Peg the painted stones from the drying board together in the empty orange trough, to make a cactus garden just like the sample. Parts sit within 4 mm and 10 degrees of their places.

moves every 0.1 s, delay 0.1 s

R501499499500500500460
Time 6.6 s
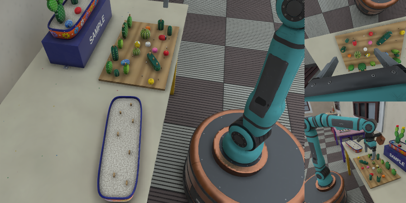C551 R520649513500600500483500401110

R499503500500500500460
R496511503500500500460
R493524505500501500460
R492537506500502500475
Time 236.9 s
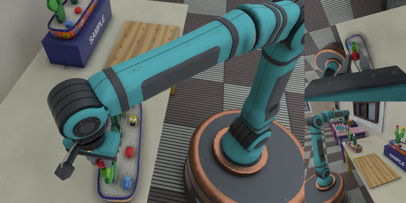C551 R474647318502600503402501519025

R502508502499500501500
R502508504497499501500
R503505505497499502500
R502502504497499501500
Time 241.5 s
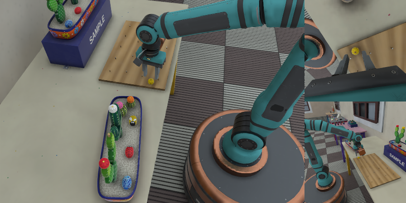C551 R502695439500600499406501535040

hold
hold
R500499499
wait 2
R501499500
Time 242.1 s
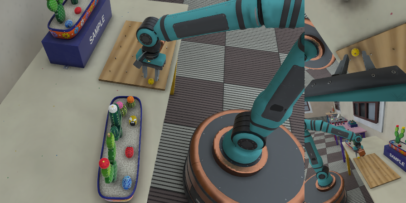C551 R502697439500600499406501535040

hold
R501499499
hold
hold
R501499499
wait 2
R501507500
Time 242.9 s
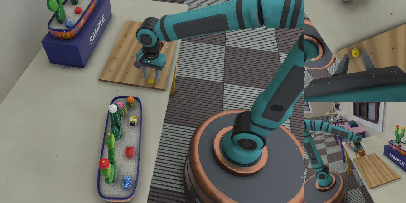C551 R503697439500600499406501535040

R500515500501501501500
R500517500
R501513499
hold
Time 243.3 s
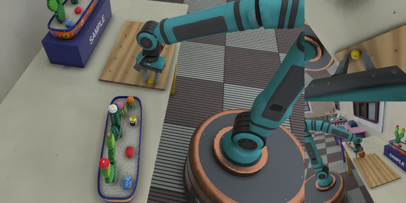C551 R502702439500600500407500536040

R501502500
hold
hold
hold
R501499499500500500460
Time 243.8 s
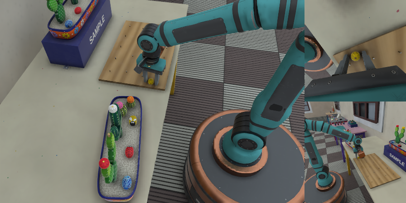C551 R503703439500600500407500536040

hold
hold
hold
hold
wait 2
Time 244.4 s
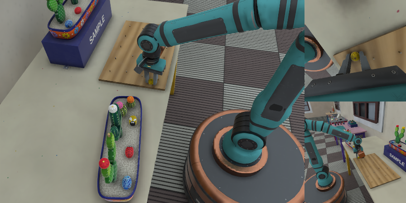C551 R503703439500600500407500536026

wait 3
R500490500
R500479499
R499464495
R498454489500499500500
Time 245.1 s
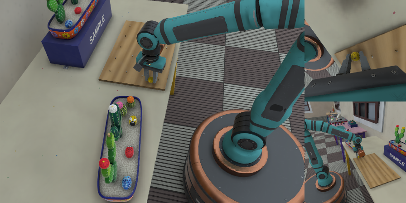C551 R502697438500600500407500536026

R495449479
R493450470499498500500
R490454460499497500500
R489459455499497500500
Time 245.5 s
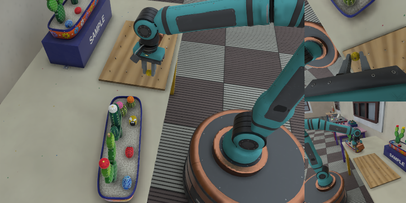C551 R500681431500600500406499535026

R487464451499497500500
R487467448499497500500
R486470446499497500500
R486472445499497500500
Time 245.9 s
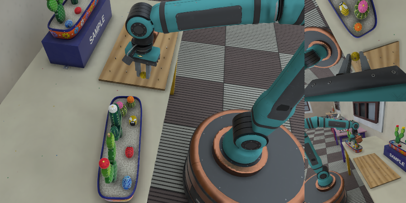C551 R495668413500600500405500531026

R486474445499497500500
R486476444498497501500
R485477443498497501500
R485477443498497500500
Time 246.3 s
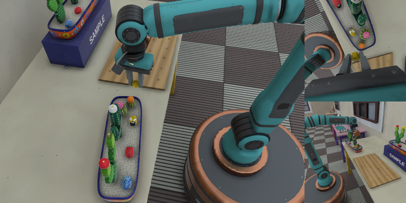C551 R489657390499600500404499527026

R485478443499497500500
R485478443499497500500
R486478443499497500500
R486478443499497500500
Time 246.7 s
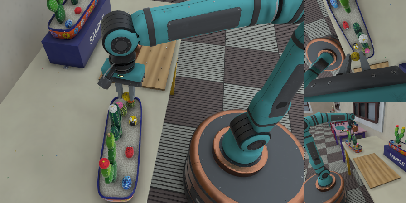C551 R483649369499600499403499523026

R485479443499497500500
R485480443
R486486447499498500500
R488494454
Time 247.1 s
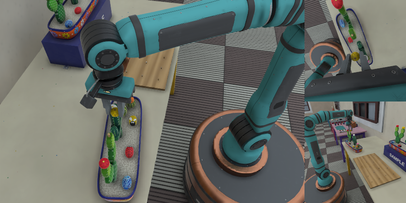C551 R478642349499600499402500520026

R492504469
R496510483499499500500
R499511494
R501507499
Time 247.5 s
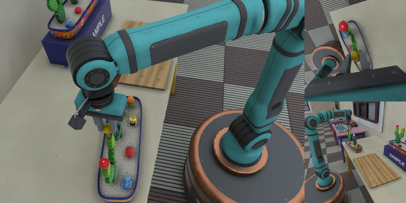C551 R475644340500600499402500519026

R501503500
R501500501
hold
hold
hold
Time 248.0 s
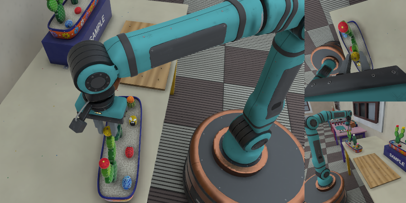C551 R475646340500600498402500519026

hold
hold
R501498502
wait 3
R501501500499500501500
R501504500
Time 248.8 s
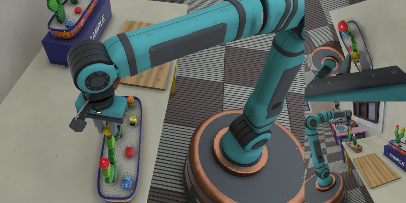C551 R475646340500600498402500519026

R501507500
R501508500
R501509500
R501508499501500500500
